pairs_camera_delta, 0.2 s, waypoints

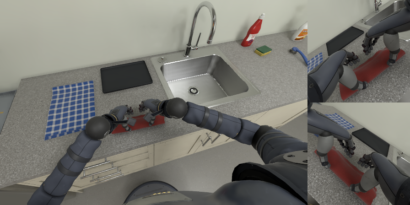R -37 67 660, -26 62 74, -51 -74 44, 69, tips 15 5 125, 21 88 125, 4 89 125, -12 89 121, -27 91 109. L -112 85 646, 26 50 83, 2 85 -52, 68, tips 15 -5 125, 21 -88 125, 4 -89 125, -13 -89 122, -28 -89 109. Base. Head -14 54. Camera 616, 0 -59 -81

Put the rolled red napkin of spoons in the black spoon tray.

R: position x=+0 y=+11 z=+14 rotation rx=+0.4 ry=-0.1 rz=+0.1 grip=-1 thumb thumb_x=+0 thumb_y=+0 thumb_z=+0 index index_x=+0 index_y=+0 index_z=+1 middle middle_x=+0 middle_y=+0 middle_z=+0 ring ring_x=+0 ring_y=+0 ring_z=+0 little little_x=+0 little_y=+0 little_z=+0 | L: position x=+1 y=+10 z=+14 rotation rx=+0.3 ry=+0.1 rz=-0.1 grip=+1 thumb thumb_x=+0 thumb_y=+0 thumb_z=+0 index index_x=+0 index_y=+0 index_z=+0 middle middle_x=+0 middle_y=-1 middle_z=+0 ring ring_x=+0 ring_y=+0 ring_z=-1 little little_x=+0 little_y=-1 little_z=+0 | base forward=+0 left=+0 turn_left=+0.0 | head pan=+0.1 tilt=+0.0
